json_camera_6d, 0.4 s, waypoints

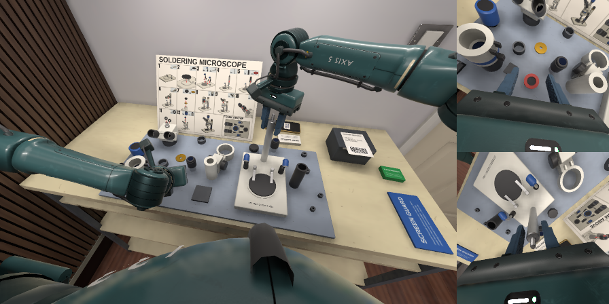R 124 -72 510, -2 71 71, -72 -50 48, 35. L -173 63 530, -12 -1 99, 99 -12 12, 56. Base. Head 10 46. Camera 1343, 0 -70 -72
{"right": {"position": [0.124, -0.072, 0.510], "rotation": [-0.695, 0.500, -0.517, -0.719, -0.498, 0.484], "gripper": 0.035}, "left": {"position": [-0.173, 0.063, 0.530], "rotation": [-0.121, -0.992, -0.025, 0.986, -0.123, 0.116], "gripper": 0.056}, "base": [0.000, 0.000, 0.000], "head": [0.173, 0.802]}

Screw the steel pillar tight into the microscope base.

{"right": {"position": [0.124, -0.072, 0.510], "rotation": [-0.260, 0.675, -0.691, -0.966, -0.191, 0.176], "gripper": 0.035}, "left": {"position": [-0.173, 0.063, 0.531], "rotation": [-0.120, -0.992, -0.025, 0.986, -0.123, 0.116], "gripper": 0.056}, "base": [0.000, 0.000, 0.000], "head": [0.171, 0.801]}
